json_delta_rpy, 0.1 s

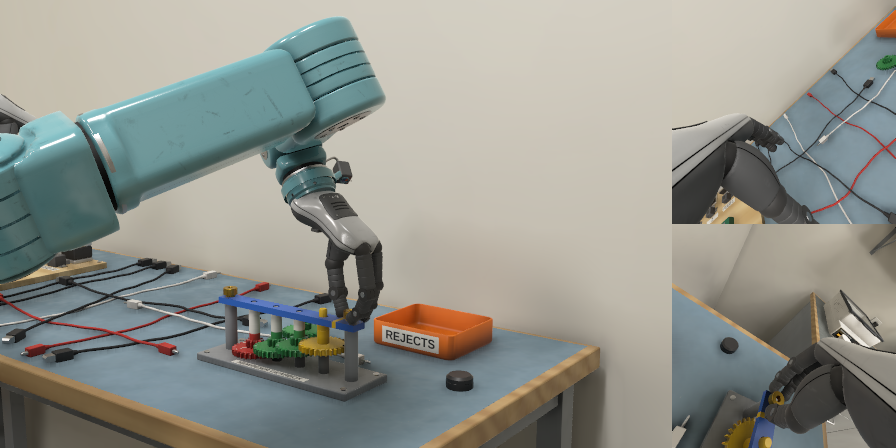R 533 -244 96, 1 0 -100, -25 -97 -1, 13, tips 14 30 124, 25 58 126, 6 59 125. L 459 293 205, 0 0 -100, -100 0 0, 96, tips 15 12 123, 21 -106 124, 4 -106 125. Base. Camera -269 -860 375, 77 61 -17, 62 -78 -1

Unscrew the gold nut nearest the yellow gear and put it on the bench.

{"right": {"rotation": {"roll": 0.0, "pitch": -0.1, "yaw": 6.0}, "grip": 0.11, "index": {"index_x": 0.2, "index_y": 3.4, "index_z": -0.8}, "middle": {"middle_x": 0.0, "middle_y": -1.7, "middle_z": 0.1}}}
